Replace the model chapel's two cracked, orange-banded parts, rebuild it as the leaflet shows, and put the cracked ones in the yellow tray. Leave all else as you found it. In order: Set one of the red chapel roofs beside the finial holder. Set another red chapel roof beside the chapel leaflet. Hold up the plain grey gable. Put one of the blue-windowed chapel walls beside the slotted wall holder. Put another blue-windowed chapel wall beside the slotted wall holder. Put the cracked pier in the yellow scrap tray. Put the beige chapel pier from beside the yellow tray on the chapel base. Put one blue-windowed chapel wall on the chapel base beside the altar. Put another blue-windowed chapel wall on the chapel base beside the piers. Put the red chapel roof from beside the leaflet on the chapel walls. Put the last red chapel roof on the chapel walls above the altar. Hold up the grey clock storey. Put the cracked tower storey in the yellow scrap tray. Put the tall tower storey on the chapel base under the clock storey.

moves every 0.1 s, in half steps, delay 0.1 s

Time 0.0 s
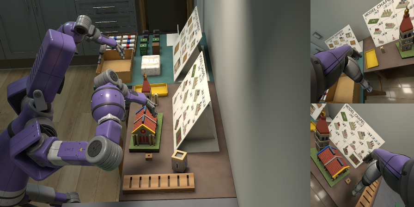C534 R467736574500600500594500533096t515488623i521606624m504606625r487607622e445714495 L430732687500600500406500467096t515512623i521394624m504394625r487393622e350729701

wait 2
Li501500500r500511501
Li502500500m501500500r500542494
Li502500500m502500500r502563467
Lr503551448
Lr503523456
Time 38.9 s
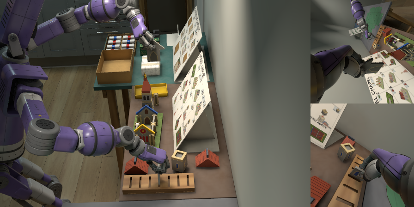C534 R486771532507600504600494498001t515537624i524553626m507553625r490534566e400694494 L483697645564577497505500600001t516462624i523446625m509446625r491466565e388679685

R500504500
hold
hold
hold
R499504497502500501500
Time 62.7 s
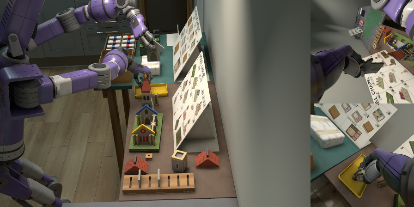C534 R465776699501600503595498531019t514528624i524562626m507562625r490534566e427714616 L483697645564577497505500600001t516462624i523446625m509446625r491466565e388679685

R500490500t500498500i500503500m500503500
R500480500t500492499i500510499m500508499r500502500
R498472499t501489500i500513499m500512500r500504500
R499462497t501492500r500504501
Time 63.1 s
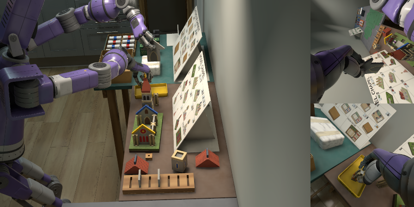C534 R465774699501600503595498531030t514523624i524568626m507568625r490536565e428712616 L483697645564577497505500600001t516462624i523446625m509446625r491466565e388679685

R501452496t501497500i500505500r500503501
R506442487499504502500i500501500
R512440474499508502500r500501500
R530448451497512501500
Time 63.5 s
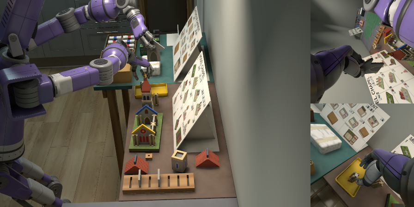C534 R466764697501600503596498529042t515518624i524576625m507575625r490539566e430708614 L483697645564577497505500600001t516462624i523446625m509446625r491466565e388679685

R542468432497514501500
R552486416497516501500
R554500414497514501500
R547514423497512501500
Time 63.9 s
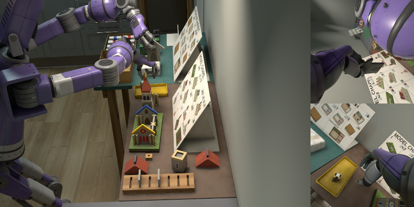C534 R475758682501600502598499520042t515518624i524576625m507576625r490540566e438703603 L483697645564577497505500600001t516462624i523446625m509446625r491466565e388679685

R539522437497512501500
R527532454497510501500
R516536476497506501500
R507536490498504499500
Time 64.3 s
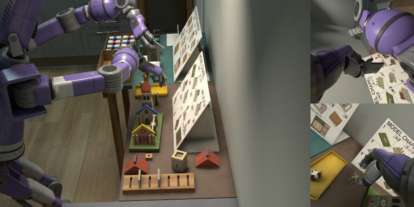C534 R482763670500600501599500513042t515518624i524576625m507576625r490540566e442704593 L483697645564577497505500600001t516462624i523446625m509446625r491466565e388679685

R501532496
R500520500
hold
hold
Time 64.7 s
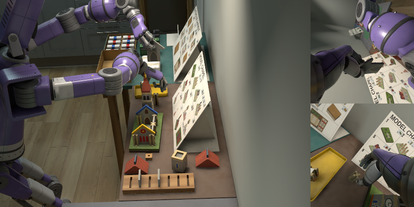C534 R483768670500600500599500511042t515518624i524576625m507576625r490540566e442707593 L483697645564577497505500600001t516462624i523446625m509446625r491466565e388679685

hold
R499512502500508500500t500504500i500495500m500495500
R499526504502516501500
R497536503502514501500t500504500i500495500m500495500
R499536502500510500500t500504500i500495500m500495500
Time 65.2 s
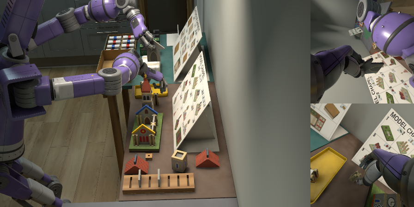C534 R482771670500600501600500504035t515521624i524571625m507571625r490540566e440710596 L483697645564577497505499600001t516462624i523446625m509446625r491466565e388679685

R500530500i500495500m500495500
R500522500t500503500i500495500m500495500
R500512500t500503500i500495500m500495500
R500506500t499504500i500495500m500495500
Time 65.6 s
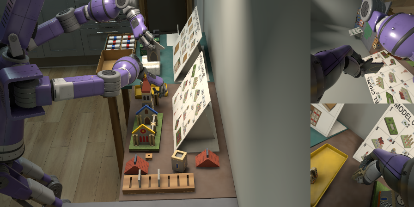C534 R482777670500600500600500501026t516525624i524565626m507565625r490540566e439712598 L483697645564577497505499600001t516462624i523446625m509446625r491466565e388679685

Ri500494500m500494500
Rt500504500i500494500m500494500
Rt500499500i500499500m500497500
Rt501510498i499496498m499496498r500501499
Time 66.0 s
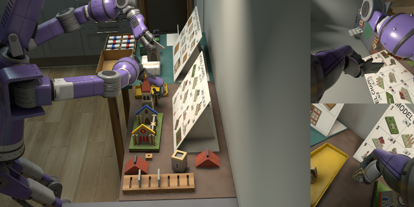C534 R482777670500600500600500502018t515526625i524560626m507560626r490540566e439712598 L483697645564577497505499600001t516462624i523446625m509446625r491466565e388679685

Rt502520494i498492497m499493496r500500497
Rt503527490i498488495m499489494
Rt503525491r500496499
Rr500496499
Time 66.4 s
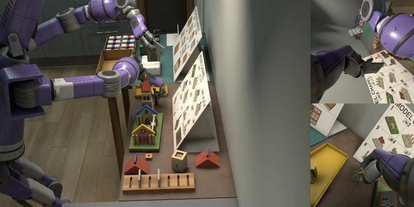C534 R482778670500600500600500502015t515529624i523560625m506559625r490540564e439712598 L483697645564577497505500600001t516462624i523446625m509446625r491466565e388679685

Rt502523492r500497500
Rr500498501
Rr500498502
Rr500498502
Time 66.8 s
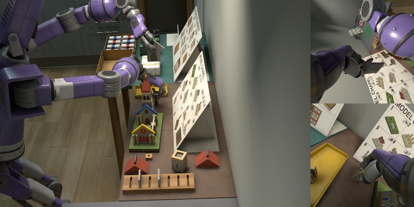C534 R482778670500600500600500502015t515529624i524560625m506559625r490535565e439712598 L483697645564577497505500600001t516462624i523446625m509446625r491466565e388679685

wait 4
R500486500
R500470500e504492495
R498452499
R493442496
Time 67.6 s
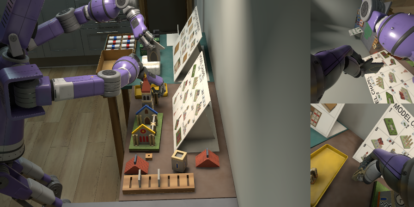C534 R482775670500600500600500502015t515529624i524560625m506559625r490534566e439711597 L483697645564577497505500600001t516462624i523446625m509446625r491466565e388679685

R482426490500502500500
R470418482
R451418470
R437424459499502502500
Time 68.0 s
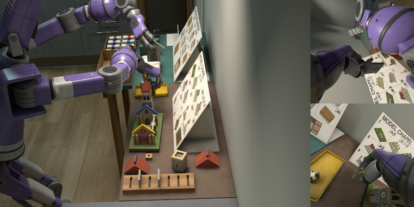C534 R478758668501600501600499501015t515529624i524560625m506559625r490534566e443702591 L483697645564577497505500600001t516462624i523446625m509446625r491466565e388679685

R427436446
R422450436499502502500
R421466425497504501500
R426478416
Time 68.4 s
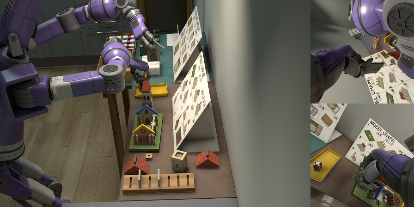C534 R463746656501600501600499500015t515529624i524560625m506559625r490534566e446697579 L483697645564577497505500600001t516462624i523446625m509446625r491466565e388679685

R436494404497502501500e507480425
R453504397499502502500e503470417
R473518391e496472405
R490530390497504501500e493494395
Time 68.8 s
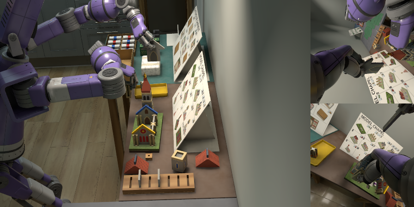C534 R452744639501600501600499498015t515529624i524560625m506559625r490534566e447693567 L483696645564577497505500600001t516462624i523446625m509446625r491466565e388679685

R515536393e485510395
R533548401e479522393
R546546420499502502500
R550550434
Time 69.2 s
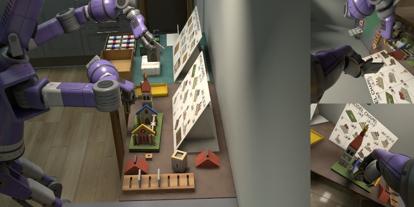C534 R454752618501600500600499497015t515529624i524560625m506559625r490534566e444694545 L483697645564577497505500600001t516462624i523446625m509446625r491466565e388679685

R542554454
R530552472500502500500
R514542488
R505532497
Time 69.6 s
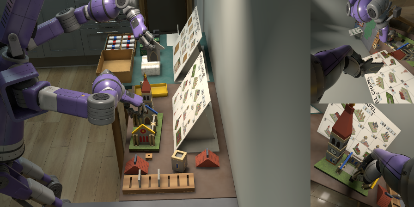C534 R462763607500600500600500495015t515530624i524560625m506559625r490534566e440700534 L483697645564577497505500600001t516462624i523446625m509446625r491466565e388679685

R500518500
hold
hold
hold
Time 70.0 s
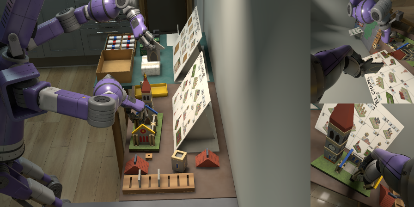C534 R463767607500600500600500495015t515530624i524560625m506559625r490534566e440701534 L483697645564577497505499600001t516462624i523446625m509446625r491466565e388679685

R500508500
R500516500501498498500
R500520500
R500518500498498499500
R500514500
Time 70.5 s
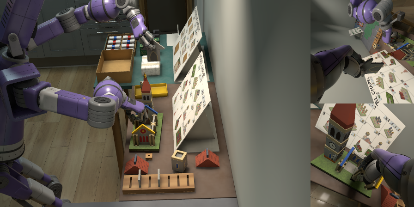C534 R463770607501600500600499496015t515530624i524560625m506559625r490534566e440703535 L483697645564577497505499600001t516462624i523446625m509446625r491466565e388679685

R500510500
R500508500
R500508500
R500510500
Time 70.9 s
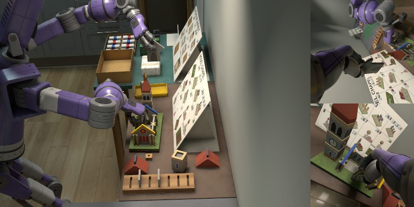C534 R463772607501600500600499496015t515530624i524560625m506559625r490534566e441703535 L483697645564577497505499600001t516462624i523446625m509446625r491466565e388679685

R500512500
R500510500
R500508500
hold
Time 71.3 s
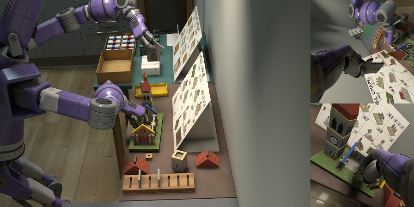C534 R463774607501600500600499496015t515530624i524560625m506559625r490534566e441704536 L483697645564577497505500600001t516462624i523446625m509446625r491466565e388679685

hold
R500502500t502518494i498491497m500492496r500499501
Rt501506499i499497499m500497499r500500501
Rt500499500i500501500m500501500r500500499
R500500500t500499500r500501499
R500498500t500499500i500502500m500502500
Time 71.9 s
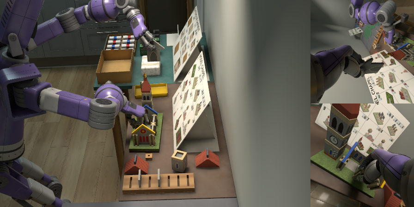C534 R463774607501600500600499496018t515528624i524561625m506561625r490534566e441704536 L483697645564577497505500600001t516462624i523446625m509446625r491466565e388679685

R500492500t500498500i500502500m500502500
R500482500t500495500i500507500m500507500r500501500
R500472500t500489500i500512500m500513500r500503501
R500462500t500492500i500511500r500504501
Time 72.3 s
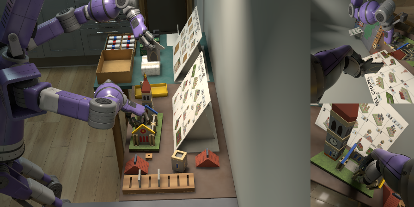C534 R463771607501600500600499496031t515522624i524568625m506568625r490535566e441703535 L483697645564577497505500600001t516462624i523446625m509446625r491466565e388679685

R501452498t500496500r500504500
R505436491e494466486
R510426480r500502500
R521426459
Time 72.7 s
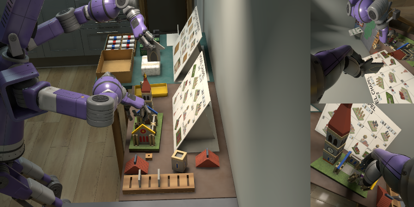C534 R463761606501600500600499496042t515518624i524575625m506575625r490539566e440699533 L483697645564577497505500600001t516462624i523446625m509446625r491466565e388679685

R532438437500498500500
R537456415
R537470403
R529486394
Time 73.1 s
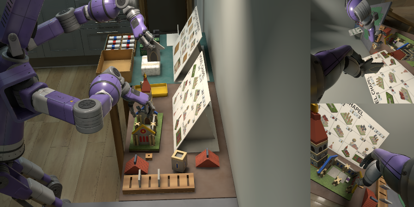C534 R470749592501600500600499497042t515518624i524575625m506575625r490540566e432695520 L483697645564577497505500600001t516462624i523446625m509446625r491466565e388679685

R524494390500500500500
R516506390
R509512390500498500500
R501516391
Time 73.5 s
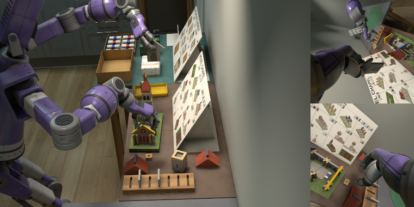C534 R474749567501600500600499498042t515518624i524575625m506575625r490540566e412698501 L483697645564577497505500600001t516462624i523446625m509446625r491466565e388679685

R492522393e409516448
R484528397500500500500e411520457
R479536399
R476540411
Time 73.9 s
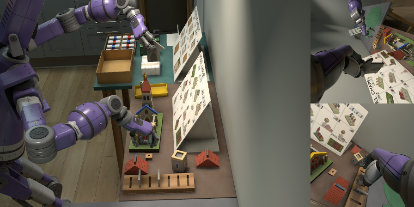C534 R472753548501600500600499499042t515518624i524575625m506575625r490540566e398700493 L483697645564577497505500600001t516462624i523446625m509446625r491466565e388679685

R473548426
R480550452500498500500
R489552476e482506497
R497544491e498506499
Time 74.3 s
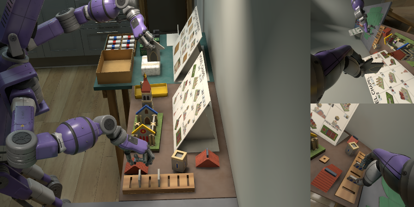C534 R468765534501600500600499500042t515518624i524575625m506575625r490540566e384701489 L483697645564577497505500600001t516462624i523446625m509446625r491466565e388679685

R499532497e504506501
R500518500
R499506502
hold
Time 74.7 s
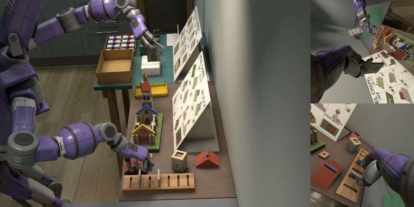C534 R468769534501600500600499500042t515518624i524575625m506575625r490540566e384702489 L483697645564577497505500600001t516462624i523446625m509446625r491466565e388679685

hold
R501512498499502502500t500503500i500497500m500497500
R501526498t500505500i500495500m500495500
R502534501m500495500
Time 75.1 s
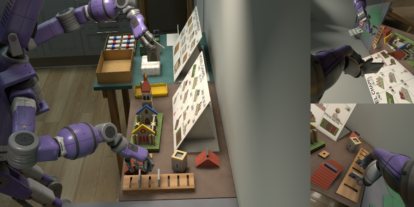C534 R467771534500600500600500499039t515519624i524573625m506573625r490540566e385702489 L483697645564577497505500600001t516462624i523446625m509446625r491466565e388679685

R500536500t500504500i500495500m500495500
R500530500t500504500i500495500m500495500
R498522499i500495500m500495500
R500512500t500504500i500495500m500494500
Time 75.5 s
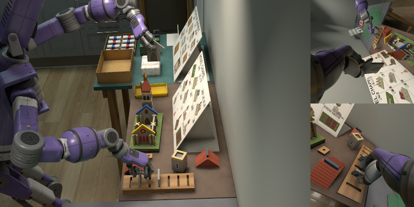C534 R468778534500600500600500499026t515525624i524566625m506566626r490540566e388702490 L483697645564577497505499600001t516462624i523446625m509446625r491466565e388679685

R500506500t500504500i500495500m500494500
Rt500504500i500495500m500494500
Rt500504500i500495500m500494500
Rt500504500i500495500m500494500
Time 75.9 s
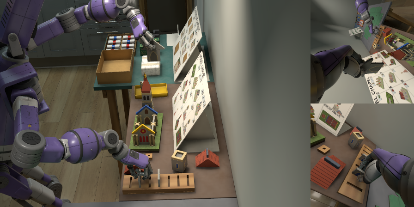C534 R468778534500600500600500499015t515529624i524560625m506559626r490540566e388702490 L483697645564577497505500600001t516462624i523446625m509446625r491466565e388679685

Rt500504500i500495500m500494500
Rt500505500i500495500m500494500
Rt500505500i500494500
Rr500495498
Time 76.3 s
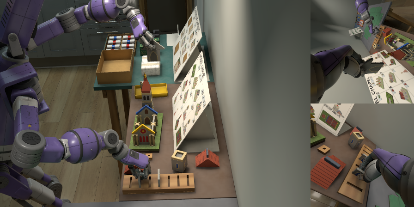C534 R468778534500600500600500499005t515533625i524554626m506553626r490540566e388702490 L483697645564577497505500600001t516462624i523446625m509446625r491466565e388679685

hold
Rr500496499
Rr500497501
Rr500498502
Rt500504499r500498502
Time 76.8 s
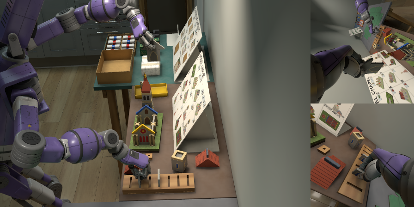C534 R468778534500600500600500499004t515533625i524553626m507553626r491534566e388702490 L483697645564577497505500600001t516462624i523446625m509446625r491466565e388679685

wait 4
Rt501513496i498493497m499493496r500507499
Rt502525491i497488495m499487493r500506497
Rt504533485i495484493m498483490r500504496
hold
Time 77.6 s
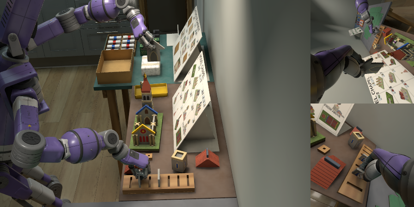C534 R468778534500600500600500499001t515535625i522551625m509551626r491539564e388702490 L483697645564577497505500600001t516462624i523446625m509446625r491466565e388679685

Ri498484493r500500497
Rt504533485i502484493m498485492r500500497
Rr500500497
hold
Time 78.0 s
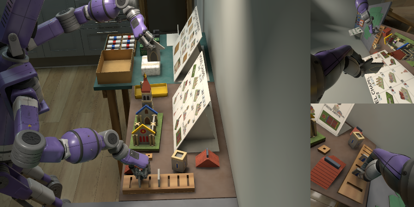C534 R468778534500600500600500499001t515536625i521551626m506551626r491538561e388702490 L483697645564577497505500600001t516462624i523446625m509446625r491466565e388679685

Rm499484490r500498503
Ri494484492
Rr500498503
Rt504533485m499485491r500498503
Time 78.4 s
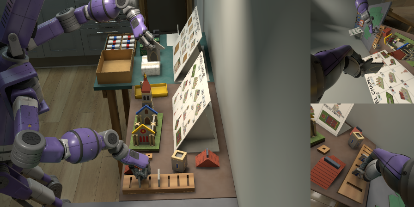C534 R468778534500600500600500499001t515535625i524551625m506551626r491536563e388702490 L483697645564577497505500600001t516462624i523446625m509446625r491466565e388679685

Rr500498503
Rr500498503
hold
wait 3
R500490500
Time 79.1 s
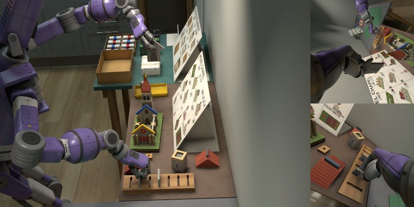C534 R468778534500600500600500499001t515535625i524551625m507551626r491534567e388702490 L483697645564577497505500600001t516462624i523446625m509446625r491466565e388679685

R500478500
R500464500e488502498
R499452502e484502497
R498440512e490500499
